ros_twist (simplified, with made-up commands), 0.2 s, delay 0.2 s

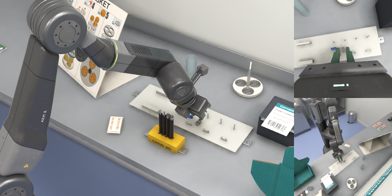R 456 -435 55, 44 -24 -87, -47 -88 0, 19. Camera -609 -530 1062, 73 17 -66, 20 -98 -3

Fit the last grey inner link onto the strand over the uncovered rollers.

twist: {linear: {x: 0.007, y: -0.003, z: -0.065}, angular: {x: 0.00, y: 0.00, z: 0.00}}
gripper: {position: 0.019}
